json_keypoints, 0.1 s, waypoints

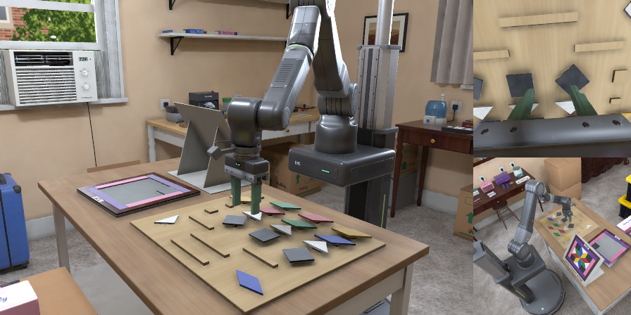R 602 172 74, -1 -1 -100, 3 -100 1, 60. Base. Camera 1174 888 428, -59 -77 -25, -80 60 0
{"arm": {"points": [602.3, 173.2, 194.3, 600.6, 212.4, 73.9, 602.7, 131.9, 74.6]}, "base": [0.0, 0.0, 0.000]}

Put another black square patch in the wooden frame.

{"arm": {"points": [598.6, 227.2, 177.3, 595.5, 267.4, 57.3, 601.3, 187.2, 57.2]}, "base": [0.2, 0.5, -0.001]}
